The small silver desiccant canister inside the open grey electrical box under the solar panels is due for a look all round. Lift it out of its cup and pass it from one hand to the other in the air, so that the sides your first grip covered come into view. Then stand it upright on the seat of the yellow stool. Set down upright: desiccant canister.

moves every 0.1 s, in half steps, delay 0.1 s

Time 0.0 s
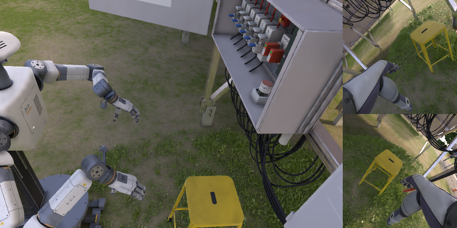C542 R472721373500600500600500507096t515488623i521606624m504606625r487607622l472604602e394707318 L456722479500600500400500493096t515512623i521394624m504394625r487393622l472396602e402699551

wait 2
Ri501500500r500489501l500498501
Ri502500500m501500500r500458494l502476507
Ri502500500m502500500r502437467l506446496
Rm502500500r503451448l507440468
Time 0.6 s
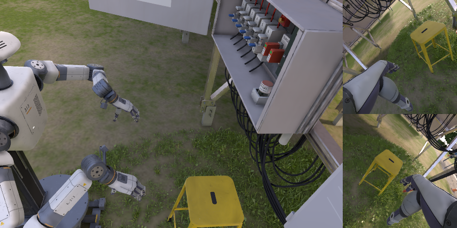C542 R472721373500600500600500507096t515488623i523605624m505606625r488561612l474575609e394707318 L456722479500600500400500493096t515512623i521394624m504394625r487393622l472396602e402699551

Rl505463455
Rl501490466
Rl500500486
Rr500500495l500501494
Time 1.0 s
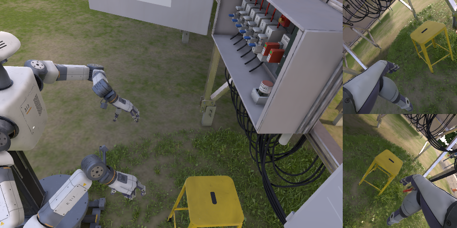C542 R472721373500600500600500507096t515488623i523606624m506606625r490540571l478538563e394707318 L456722479500600500400500493096t515512623i521394624m504394625r487393622l472396602e402699551

Lm500502500
Li498500500m500519499r500511501l500502501
Li496500500m500544485r500542494l502524507
Li495500500m501554462r502563467l506554496
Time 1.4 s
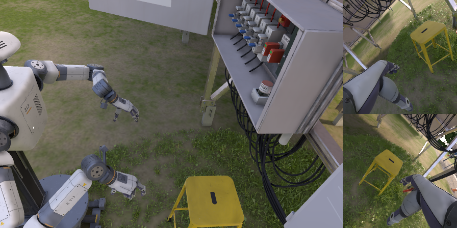C542 R472721373500600500600500507096t515488623i523606624m506606625r490540566l479539560e394707318 L456722479500600500400500493091t515512623i519394624m504418622r487411622l472403606e402699551

Lm502540457r503549448l507560468
Li498500500m502516470r502522458l505537455
Lm501504488l501510466
Lm500501494l500500486
